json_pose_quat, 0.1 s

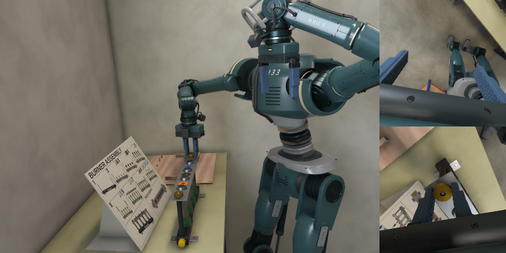R 344 -206 175, 0 0 -100, -64 77 0, 28. L 289 308 475, 1 0 -100, 0 -100 0, 110. Base. Camera 842 1045 615, -36 -90 -24, -92 39 -8
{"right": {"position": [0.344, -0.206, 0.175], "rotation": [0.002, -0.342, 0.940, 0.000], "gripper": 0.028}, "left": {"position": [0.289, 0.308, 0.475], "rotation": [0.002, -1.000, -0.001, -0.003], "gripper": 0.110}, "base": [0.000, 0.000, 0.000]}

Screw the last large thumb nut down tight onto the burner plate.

{"right": {"position": [0.344, -0.206, 0.174], "rotation": [-0.001, -0.250, 0.968, 0.002], "gripper": 0.000}, "left": {"position": [0.290, 0.308, 0.475]}}
